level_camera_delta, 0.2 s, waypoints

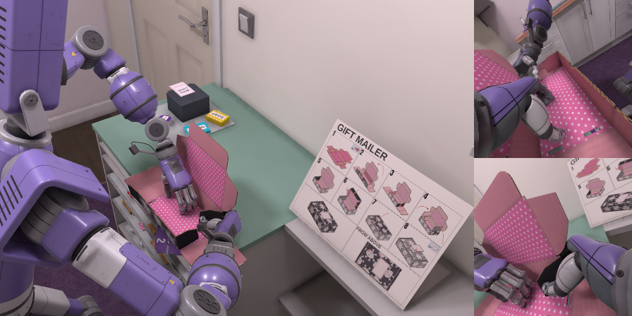R -62 977 935, -53 42 74, 80 -4 59, 34, tips 15 17 124, 21 68 125, 4 65 125, -13 61 122. L -175 1001 1008, -3 100 -2, -62 0 79, 64, tips 15 -10 124, 21 -91 126, 4 -87 124, -13 -92 121. Base. Camera 1817, 0 64 77, 100 -1 0

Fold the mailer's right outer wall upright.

R500501504499500501474t501520496i500489497m500496498r500500499 L496514502499500501509t499507500i500500500m499496501r500500500
